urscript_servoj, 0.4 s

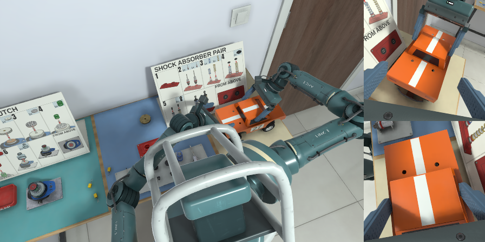R joints 68 116 -84 101 -48 72 -93, 262 -505 948, 22 51 -83, 92 -39 0, 105. L joints 60 -20 -70 81 -116 53 -10, 302 -353 1012, -11 -85 -51, -99 12 1, 110. Torso joints 380. Base. Camera -18 91 1832, 42 -33 -85, -68 -74 -5
servoj([1.1823, 2.0212, -1.4720, 1.7672, -0.8378, 1.2621, -1.6156]) # right
rq_move(13) # right
servoj([1.0467, -0.3417, -1.2298, 1.4105, -2.0163, 0.9194, -0.1724]) # left
rq_move(0) # left
set_torso([0.380])
set_base([0.000, 0.000, 0.0000])

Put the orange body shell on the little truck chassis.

servoj([1.1763, 2.0157, -1.4717, 1.7652, -0.8434, 1.2595, -1.6099]) # right
rq_move(21) # right
